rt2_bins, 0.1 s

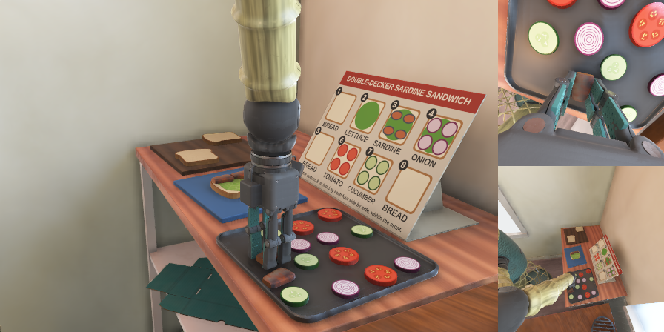R 507 -432 28, 0 1 -100, -14 -99 -1, 30. Base. Camera 40 -897 394, 64 70 -32, 74 -67 0

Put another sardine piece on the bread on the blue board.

0 131 134 135 128 128 128 191 128 128 128
